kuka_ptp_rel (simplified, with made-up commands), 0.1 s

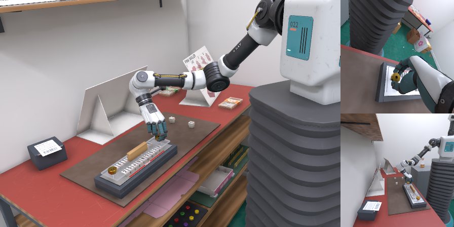R joints 17 38 81 73 -109 -99, 379 -386 89, 0 0 -100, -22 97 0, 23, tips 15 28 124, 24 66 125, 6 67 125, -10 40 64, -21 40 57. Torso joints 444. Base. Camera 641 618 637, -28 -87 -40, -94 33 -7

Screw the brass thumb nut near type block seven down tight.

PTP_REL {A1 -1.21, A2 1.01, A3 1.06, A4 1.52, A5 2.29, A6 2.74}
GRIP(7.9)
SET_middle({middle_x 0.1, middle_y -1.6, middle_z -0.2})
SET_ring({ring_x 0.0, ring_y 0.0, ring_z -1.3})
